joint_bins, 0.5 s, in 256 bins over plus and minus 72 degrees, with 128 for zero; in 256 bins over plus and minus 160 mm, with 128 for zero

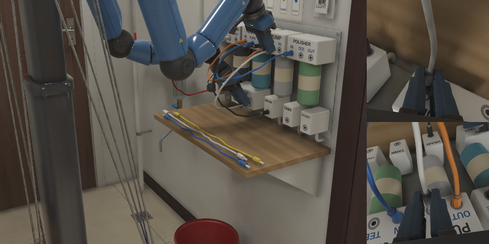R joints -11 12 120 -2 -101 12, 557 -132 312, 50 7 -86, 1 100 8, 13. L joints -18 10 77 10 -54 18, 585 21 85, 48 -30 -82, 2 94 -34, 13. Torso joints 805. Base. Camera -398 -1253 590, 46 82 -34, 87 -50 -2

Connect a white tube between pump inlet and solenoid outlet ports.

130 135 117 129 134 127 0 128 128 127 129 128 127 0 128 128 128 128
